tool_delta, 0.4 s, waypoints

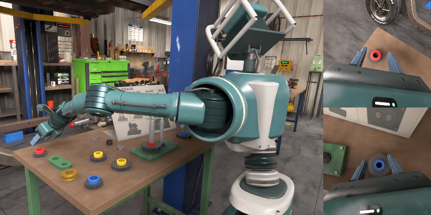R 143 373 1228, -55 81 19, 31 -1 95, 58. L -502 369 903, -67 70 23, 32 0 95, 59. Base. Camera 1305, 1 22 98, 100 -4 0

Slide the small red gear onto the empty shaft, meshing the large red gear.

R500500500 L477501535 B500500500
